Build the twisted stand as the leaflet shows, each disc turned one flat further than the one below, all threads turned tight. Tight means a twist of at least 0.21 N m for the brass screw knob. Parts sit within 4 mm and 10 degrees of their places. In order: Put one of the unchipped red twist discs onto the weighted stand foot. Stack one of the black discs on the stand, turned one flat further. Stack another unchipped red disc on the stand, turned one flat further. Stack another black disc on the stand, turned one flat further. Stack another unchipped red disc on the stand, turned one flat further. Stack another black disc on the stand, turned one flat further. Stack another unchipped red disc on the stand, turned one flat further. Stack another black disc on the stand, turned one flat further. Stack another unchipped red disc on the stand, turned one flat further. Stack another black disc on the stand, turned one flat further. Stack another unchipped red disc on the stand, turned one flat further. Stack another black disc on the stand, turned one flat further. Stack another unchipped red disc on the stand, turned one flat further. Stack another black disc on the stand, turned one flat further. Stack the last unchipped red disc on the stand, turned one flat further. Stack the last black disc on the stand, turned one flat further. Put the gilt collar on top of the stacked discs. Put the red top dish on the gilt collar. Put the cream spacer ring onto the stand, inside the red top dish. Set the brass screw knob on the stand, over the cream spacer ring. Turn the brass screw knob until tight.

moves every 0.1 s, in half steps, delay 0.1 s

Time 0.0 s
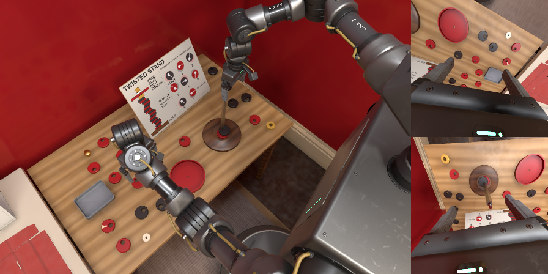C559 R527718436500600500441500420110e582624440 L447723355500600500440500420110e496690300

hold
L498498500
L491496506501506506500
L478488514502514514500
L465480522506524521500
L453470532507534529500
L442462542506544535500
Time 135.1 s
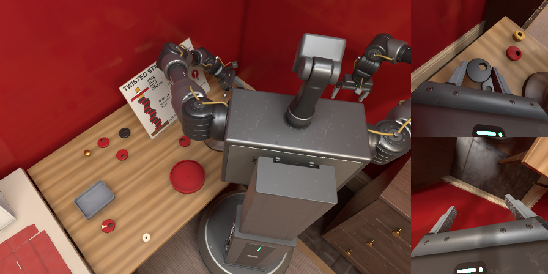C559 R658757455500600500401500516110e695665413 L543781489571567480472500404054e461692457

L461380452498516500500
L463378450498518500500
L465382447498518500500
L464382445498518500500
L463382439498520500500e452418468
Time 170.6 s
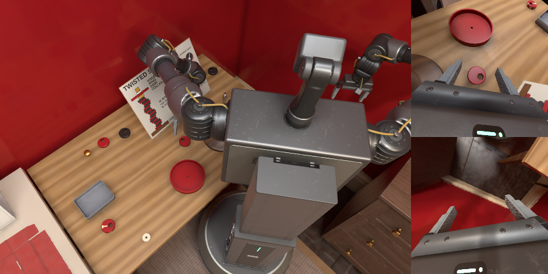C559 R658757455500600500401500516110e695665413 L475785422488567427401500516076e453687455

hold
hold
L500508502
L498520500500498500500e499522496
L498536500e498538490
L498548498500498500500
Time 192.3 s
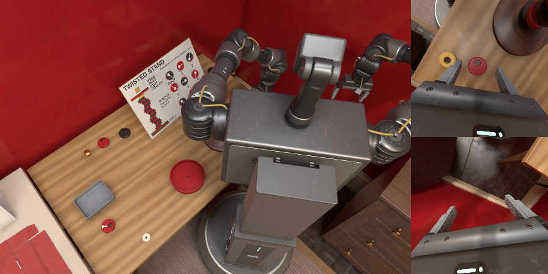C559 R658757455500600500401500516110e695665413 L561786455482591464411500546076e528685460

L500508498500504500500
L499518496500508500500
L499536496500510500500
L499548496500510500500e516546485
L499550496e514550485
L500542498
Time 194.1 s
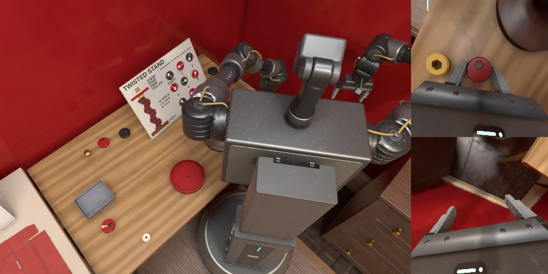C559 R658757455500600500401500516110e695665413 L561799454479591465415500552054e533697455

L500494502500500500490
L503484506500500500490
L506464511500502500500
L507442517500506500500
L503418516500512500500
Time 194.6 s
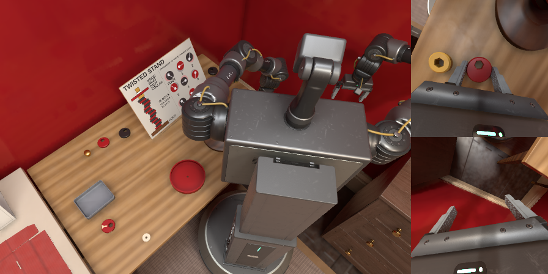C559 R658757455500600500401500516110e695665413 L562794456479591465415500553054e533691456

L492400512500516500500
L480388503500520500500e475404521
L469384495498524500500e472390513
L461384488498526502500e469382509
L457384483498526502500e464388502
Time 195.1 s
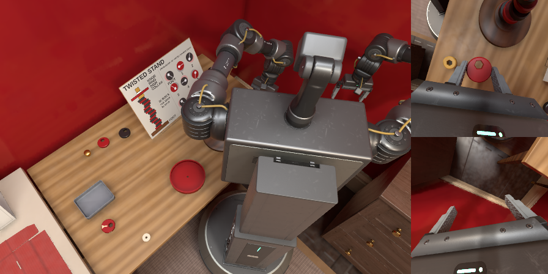C559 R658757455500600500401500516110e695665413 L558768457474592470426500567054e526667461

L454384482498524502500e462386494
L454386480498522500500e465382484
L452386478498522500500
L449390476498520500500
L444396471498518502500e453394465
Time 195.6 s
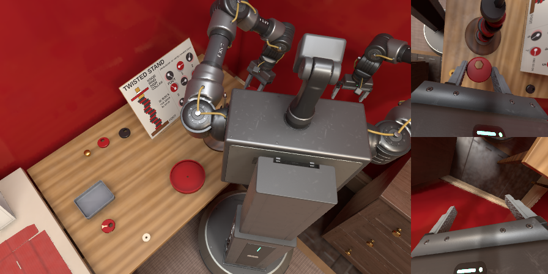C559 R658757455500600500401500516110e695665413 L546738452468592477441500581054e515638457

L437404464498516502500e450396458
L429414455498514502500e437414462
L424430446498512500500e422436469
L422450447498510500500
L431472453498508500500
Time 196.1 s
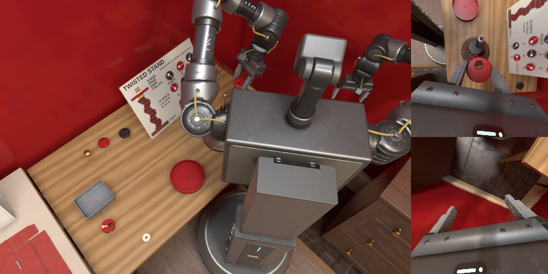C559 R659757455500600500401500516110e695665413 L529717441465592482452499588054e498618448

L451492466
L474508480
L492516491
L498518498
L500514500
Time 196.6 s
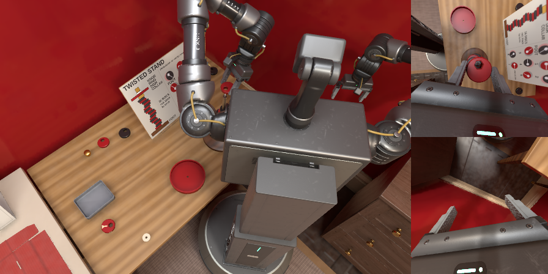C559 R658757455500600500401500516110e695665413 L520717435464591482455500589054e492618448

hold
hold
L500500500
hold
hold
L500504500
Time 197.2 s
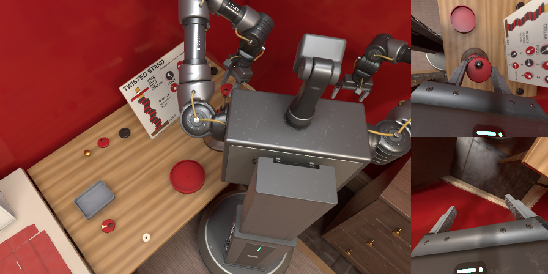C559 R658757455500600500401500516110e695665413 L520718435464591482455500589054e492619449

L500510500
L500512500
L500512500
L500512500
L500512500
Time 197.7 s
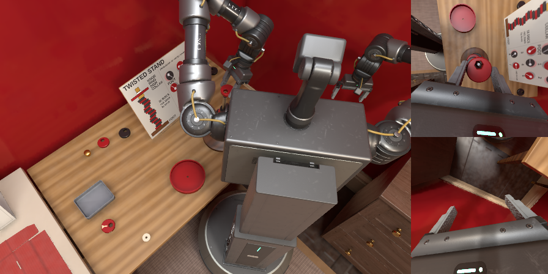C559 R658757455500600500401500516110e695665413 L520721435464591482455500589054e493621450

L500512500
L500512500
L500512500
L500510498
L500508500
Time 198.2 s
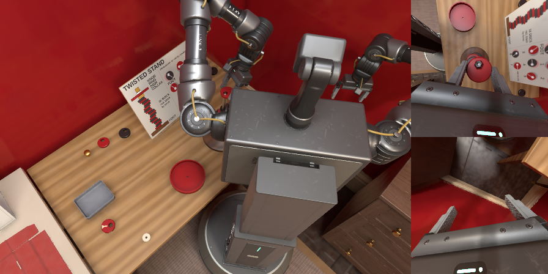C559 R658757455500600500401500516110e695665413 L520724435464591482455500589054e494624452

L500508500
L500506500
L500506500
L498506500
L498506500
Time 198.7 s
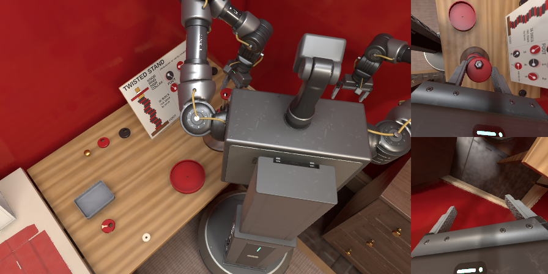C559 R658757455500600500401500516110e695665413 L520726435464591481455500589054e494625453

L500508500
L500510500
L500510500
L500506500e508500499
hold
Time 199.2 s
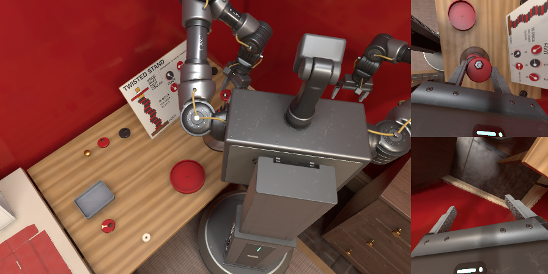C559 R658757455500600500401500516110e695665413 L520728435464591481455500589054e495627453

hold
hold
L500510500500500500509
L500522500
L500538500498500502500
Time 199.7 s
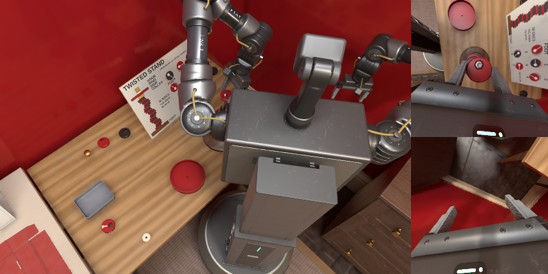C559 R658757455500600500401500516110e695665413 L520729435464591482455500589054e496628454

L500546500499500504500
L500538500494502511500
L500524500491502520500
L502516500490500522500
L502516500492500522500
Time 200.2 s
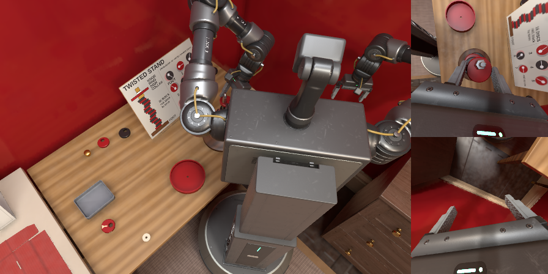C559 R658757455500600500401500516110e695665413 L520738435454586477455500589055e507637458

L500522500493500515500
L500526500494500511500
L500522500495500507500
L500514500497500507521
L500508500
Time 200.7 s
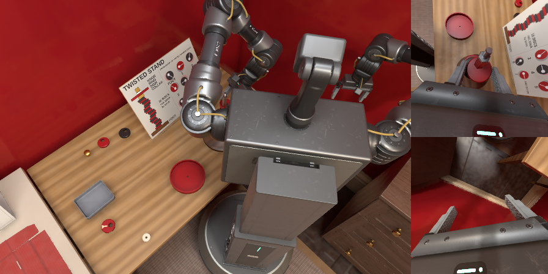C559 R658757455500600500401500516110e695665413 L520743435445578472455500589055e515644459

hold
hold
hold
hold
hold
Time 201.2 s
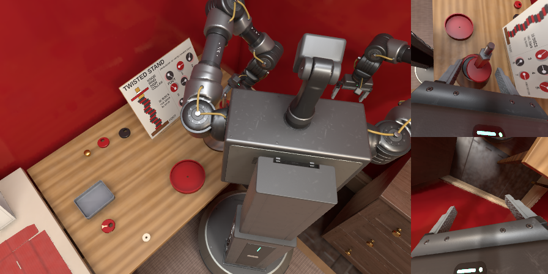C559 R658757455500600500401500516110e695665413 L520744435444578472455500589076e516644459

hold
L507492503
L514482508
L520474519500502500500
L524474532500506498500e522470484
L525482561502520498500
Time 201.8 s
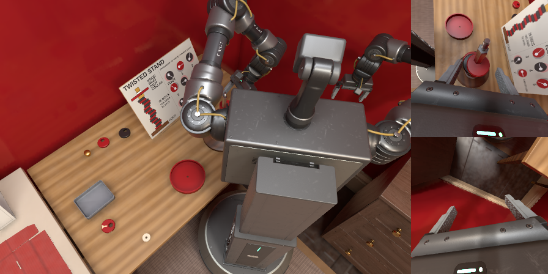C559 R658757455500600500401500516110e695665413 L524739439444578473457500590076e518640457

L524492593503534495500
L522504616503546493500
L520514626503552493500e546500482
L516522629503560491500e538508487
L514528629501566492500e516520501
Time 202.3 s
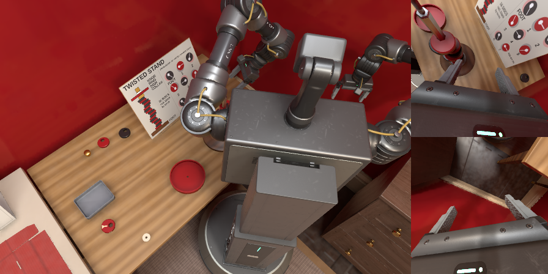C559 R658757455500600500401500516110e695665413 L529741467442582496495501600076e530639453

L510534626501568492500e493532515
L507540625501570492500e470542527
L502546619498570490500e451548535
L502548615498572490500e441548535
L499552612497572492500e431556534
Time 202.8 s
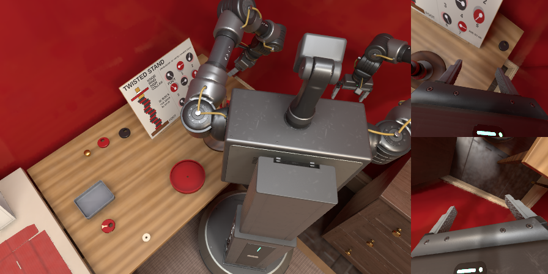C559 R658757455500600500401500516110e695665413 L531751498456586526553501585076e522649459

L496556608497572494500e421566534
L492560605497570494500e416572531
L487564604497570494500e411574524
L479566599495568495500e416578517
L467566593495564495500e421582512
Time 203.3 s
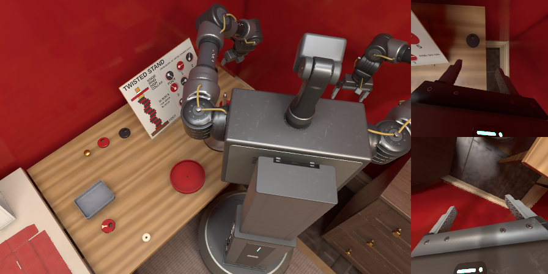C559 R658757455500600500401500516110e695665413 L529766525482589541592501539076e503667465

Re498500500 L455564579495560497500e423584503
L442558563498554498500e424576497
L428554541498546498500e421566491
L423546521498538498500e425552491
L444536508500524498500
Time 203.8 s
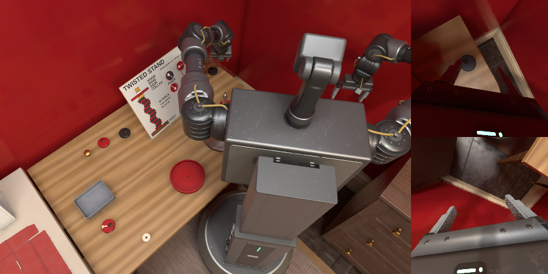C559 R658757455500600500401500516110e695665413 L514780539501591541600501496076e486685465

L472526501500514498500
L492522499
L496518501
L500512500
hold
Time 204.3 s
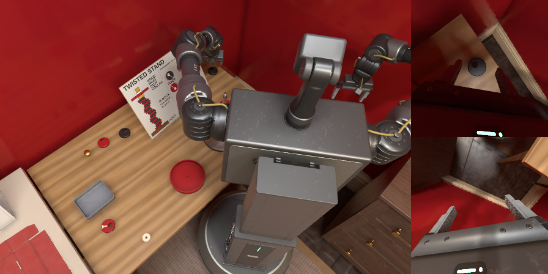C559 R659757455500600500401500516110e695665413 L510786539504591540599500489076e483689464

hold
hold
hold
L500508500500498500500
L498518500
L498536500500496500500
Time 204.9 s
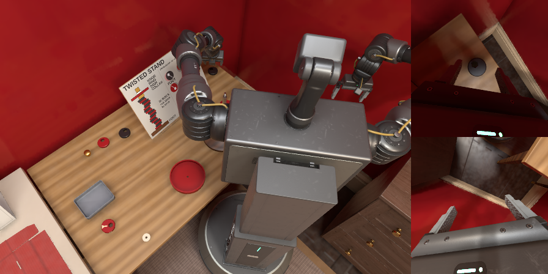C559 R658757455500600500401500516110e695665413 L510787539504591540600500490076e484691464

L498548500500496500500
L500550500
L498542500
L500530500
L498518500
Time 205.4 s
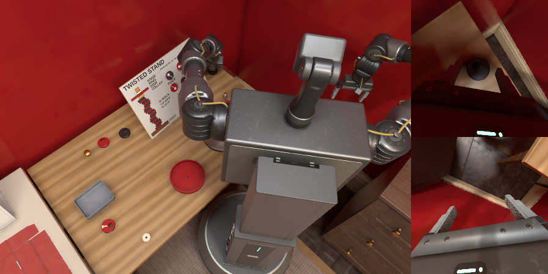C559 R658757455500600500401500516110e695665413 L510798539503592540600500492076e490700462

L500508500
hold
hold
hold
L500498500500498500460
L500498500500498500460
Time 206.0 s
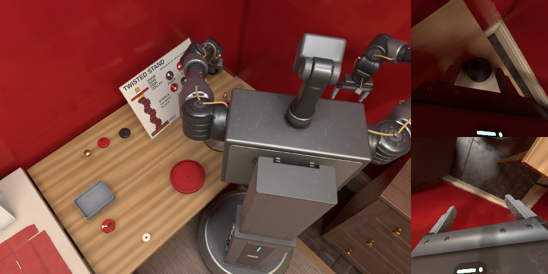C559 R658757455500600500401500516110e695665413 L510799539503591540600500493076e490701462

L500500500500500500460
L500500500500500500460
L500500500500500500460
L500500500500500500490
L500494498500500500490
L499484492500500500490
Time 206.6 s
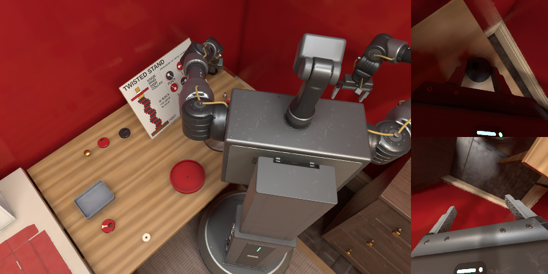C559 R658757455500600500401500516110e695665413 L510799539503591540600500493054e490701462

L502470487500498500500
L507458485500494500500
L520444486500482500500
L540434487500466500500
L554426485500454500500
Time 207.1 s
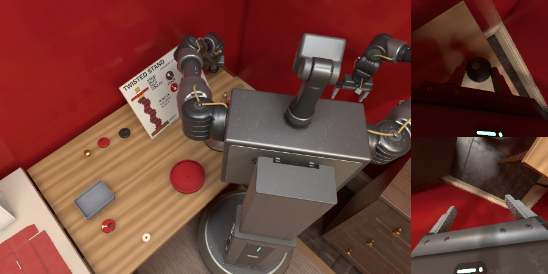C559 R658757455500600500401500516110e695665413 L512789536500591541600500502054e486691464

L552420475500448502500
L538418459498442500500
L519416444498436500500e534450506
L505418432498432500500e529452505
L495420424498430500500e525442504
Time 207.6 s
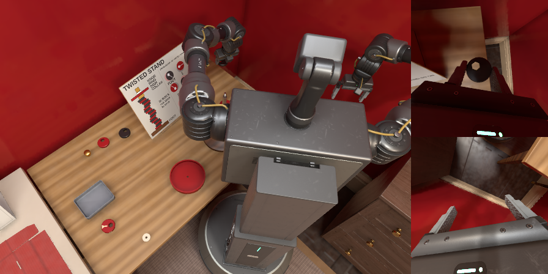C559 R658757455500600500401500516110e695665413 L522769527480591536587499549054e494679466

Re500502500 L492424418498430500500e527432501
L487426413498428502500e528418497
L487430411498428500500e529408493
L484432407498426500500e528400487
L483432403498426500500e522406484
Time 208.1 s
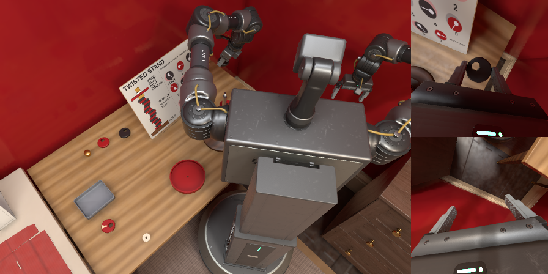C559 R659757455500600500401500516110e695665413 L520750506464591518542498591054e499658465

L487434401496428501500e511414480
L491434398496428501500e500420478
L494436395498428500500e494420475
L496438393498432500500e485418470
L497438391498434498500e477416463
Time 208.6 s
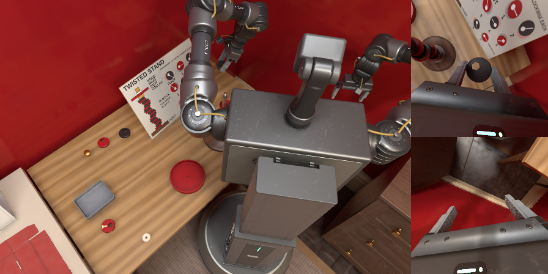C559 R658757455500600500401500516110e695665413 L517733481460591494482498598054e498637458

L499440389496436499500e470418458
L501440386496440499500e459428460
L502444384496444499500e444450469
L504448384498450498500e433468475
L502460394498458498500e438482480
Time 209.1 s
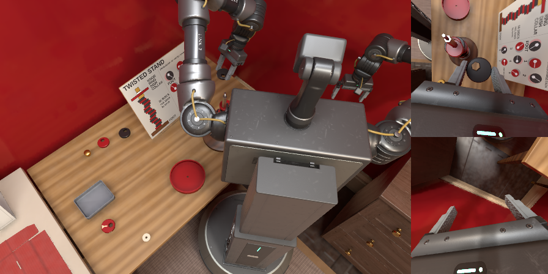C559 R659757455500600500401500516110e695665413 L517718452469592475435499576054e486621449

L501478415496470501500
L502498439496480501500
L504512467498488500500
L504518487498494498500
L501518496
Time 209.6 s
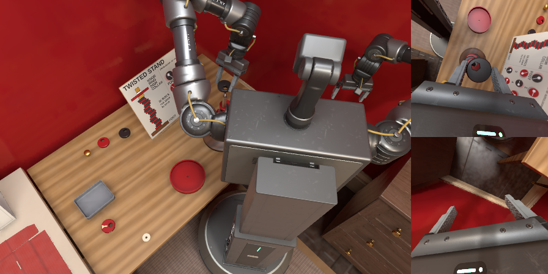C559 R658757455500600500401500516110e695665413 L518716436474591469421499562054e480622449

L500512498
hold
hold
hold
L500502500
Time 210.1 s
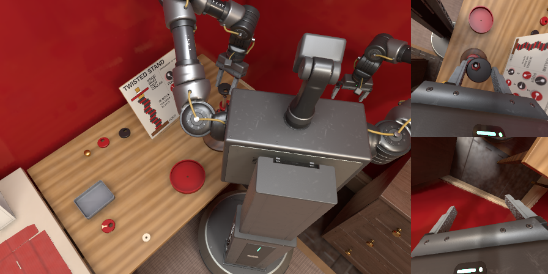C559 R658757455500600500401500516110e695665413 L518718436475591468421500561054e480623450

L498506500
L498510500
L500512500
L500512500
L500512500
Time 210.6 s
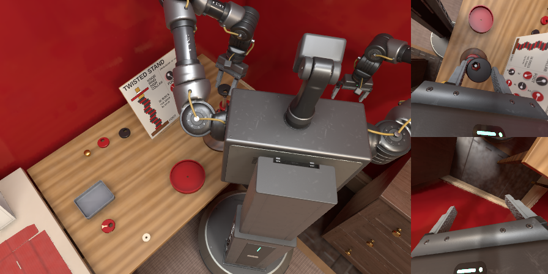C559 R658757455500600500401500516110e695665413 L518720436475591468421500561054e480625451

L500512498
L500512498
L500512500
L500512500
L500510500
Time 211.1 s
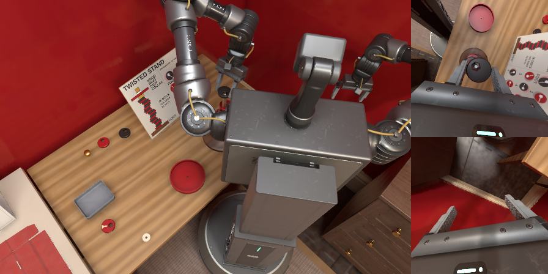C559 R658757455500600500401500516110e695665413 L518723436475591468421500561054e480627453

L500508500
L500506500
L500506500
L500506500
L500506500
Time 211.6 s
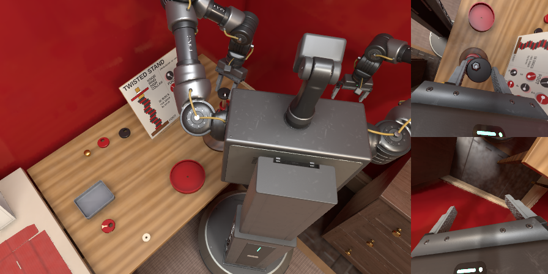C559 R658757455500600500401500516110e695665413 L518725436475591468421500561054e481629453

L500506500
L500508500
L500510500
L500510500
hold
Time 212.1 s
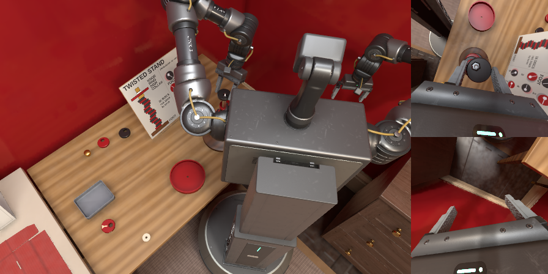C559 R658757455500600500401500516110e695665413 L518727436475591468421500562054e481631454

hold
hold
L500512500500500500509
L500526500
L500540500496500503500e521526515
